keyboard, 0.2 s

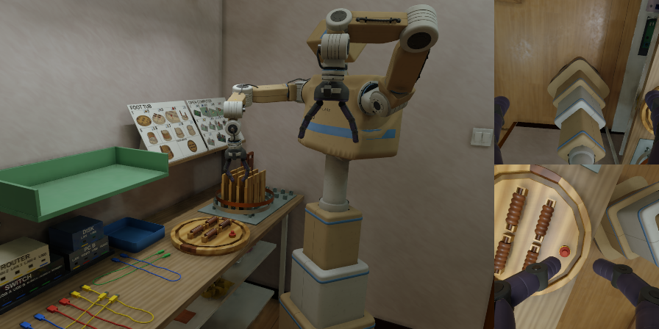R -32 433 1516, 9 99 13, 99 -7 -13, 30, tips 0 -23 146, 0 23 147. L 228 153 990, 0 100 0, -95 0 32, 126, tips 0 75 146, 0 -74 147. Base. Camera 716, 1 24 97, 100 -2 0

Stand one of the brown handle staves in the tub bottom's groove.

R> s1 L> a1 f1 s1 B -25 -35 2.2
